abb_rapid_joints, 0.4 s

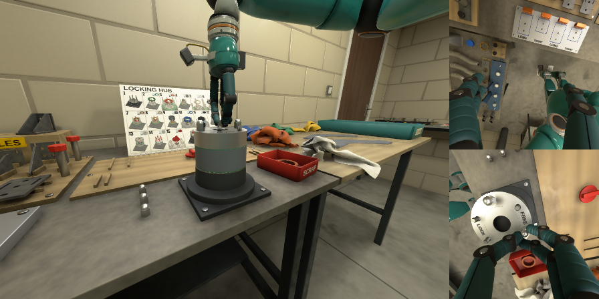R joints 98 85 -63 116 104 -95 78, 433 -274 998, 0 0 -100, 92 -39 0, 0, tips 0 -10 145, 12 11 147, -12 -3 142. L joints 28 135 19 85 -44 114 -72, 338 403 1263, 1 0 -100, 0 -100 0, 126, tips 0 75 145, 12 -74 147, -12 -74 147. Torso joints 433. Base. Head -40 15. Camera 174 -60 1018, 74 -62 -26, -64 -77 0
T_ROB_R: MoveAbsJ [98.3,84.7,-62.7,115.6,103.9,-94.6,78.0], vmax, fine, tool0;
T_ROB_R: g_MoveTo 0.0;
T_ROB_R: Set_thumb [0.0,-9.9,144.9];
T_ROB_R: Set_index [11.5,11.4,146.8];
T_ROB_R: Set_middle [-11.5,-2.7,141.9];
T_ROB_L: MoveAbsJ [27.6,135.1,18.9,84.8,-44.0,113.7,-72.1], vmax, fine, tool0;
T_ROB_L: g_MoveTo 126.1;
T_ROB_L: Set_thumb [0.0,75.1,145.4];
T_ROB_L: Set_index [11.5,-74.0,146.6];
T_ROB_L: Set_middle [-11.5,-74.0,146.6];
Set_torso [432.8];
Set_base [0.0,0.0,0.0];
Set_head [-40.0,15.0];

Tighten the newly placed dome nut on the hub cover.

T_ROB_R: MoveAbsJ [98.8,85.0,-63.3,116.1,103.7,-93.9,110.1], vmax, fine, tool0;
T_ROB_R: Set_thumb [0.0,9.2,135.0];
T_ROB_R: Set_index [11.5,-7.1,138.8];
T_ROB_R: Set_middle [-11.5,-7.6,139.3];
T_ROB_L: MoveAbsJ [27.3,135.2,19.0,84.7,-44.0,113.6,-72.1], vmax, fine, tool0;
Set_base [0.1,-0.2,0.0];
